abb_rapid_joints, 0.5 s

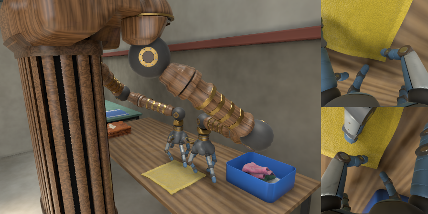R joints 40 53 -105 102 53 -85 96, 547 -65 38, -4 2 -100, 89 -46 -4, 54, tips 0 -37 178, 143 0 160, 0 36 179, -146 0 158. L joints 45 63 -113 105 59 -79 42, 547 133 42, -4 2 -100, -89 46 5, 53, tips 0 36 179, 146 0 157, 0 -36 179, -144 0 159. Torso joints 459. Base. Camera -314 -770 649, 62 76 -22, 77 -64 -4
T_ROB_R: MoveAbsJ [40.2,53.5,-105.3,101.9,53.4,-85.1,95.7], vmax, fine, tool0;
T_ROB_R: g_MoveTo 54.1;
T_ROB_R: Set_thumb [0.0,-37.5,178.2];
T_ROB_R: Set_index [143.3,-0.1,160.0];
T_ROB_R: Set_middle [-0.3,36.2,178.7];
T_ROB_R: Set_ring [-145.8,0.1,157.5];
T_ROB_L: MoveAbsJ [44.5,62.9,-113.0,104.7,58.9,-79.0,41.8], vmax, fine, tool0;
T_ROB_L: g_MoveTo 53.0;
T_ROB_L: Set_thumb [0.0,36.4,178.7];
T_ROB_L: Set_index [145.7,0.2,157.2];
T_ROB_L: Set_middle [-0.1,-36.2,178.7];
T_ROB_L: Set_ring [-144.2,-0.1,159.3];
Set_torso [458.7];
Set_base [0.0,0.0,0.0];

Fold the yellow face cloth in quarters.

T_ROB_R: MoveAbsJ [40.2,53.5,-105.3,101.9,53.3,-85.0,95.7], vmax, fine, tool0;
T_ROB_R: g_MoveTo 52.7;
T_ROB_R: Set_thumb [0.0,-36.4,178.6];
T_ROB_R: Set_index [146.4,-0.1,156.9];
T_ROB_R: Set_middle [-0.3,36.3,178.9];
T_ROB_R: Set_ring [-145.8,0.0,157.1];
T_ROB_L: MoveAbsJ [44.2,62.4,-113.1,104.2,58.4,-78.7,41.9], vmax, fine, tool0;
T_ROB_L: g_MoveTo 52.8;
T_ROB_L: Set_thumb [0.0,35.8,178.7];
T_ROB_L: Set_index [145.5,0.2,157.5];
T_ROB_L: Set_middle [-0.1,-36.3,178.7];
T_ROB_L: Set_ring [-146.5,-0.1,157.1];
